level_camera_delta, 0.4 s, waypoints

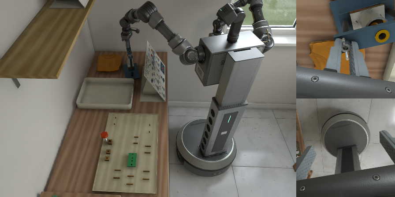R 509 1068 1555, 0 100 0, 97 0 23, 110. L -181 1039 1548, 0 100 0, -29 0 -96, 14. Base. Camera 2063, -2 73 68, 100 2 0

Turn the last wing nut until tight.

R500500500 L500499500500500500532 B500500500
